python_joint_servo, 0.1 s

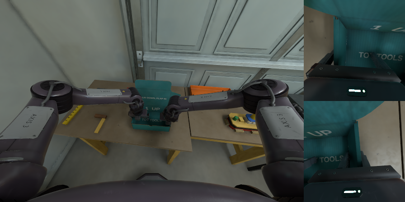R joints 88 26 -120 99 -53 -31 -16, 514 -110 27, 42 -5 -90, -10 -100 1, 33. L joints 85 21 -114 84 -59 -13 -32, 528 89 18, 21 1 -98, -8 -100 -3, 109. Torso joints 815. Base. Head 0 49. Camera 130 1 664, 66 0 -75, 0 -100 0
right.servo_j([1.532, 0.461, -2.091, 1.721, -0.932, -0.540, -0.272])
right.gripper.move(0.033)
left.servo_j([1.489, 0.368, -1.996, 1.474, -1.024, -0.232, -0.556])
left.gripper.move(0.109)
torso.move(0.815)
base.move(0.000, 0.000, 0.000)
head.move(-0.001, 0.851)

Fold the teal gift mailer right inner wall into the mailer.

right.servo_j([1.535, 0.472, -2.093, 1.725, -0.927, -0.532, -0.281])
right.gripper.move(0.006)
left.servo_j([1.474, 0.330, -2.014, 1.437, -1.039, -0.247, -0.547])
left.gripper.move(0.110)
torso.move(0.814)
head.move(0.000, 0.849)
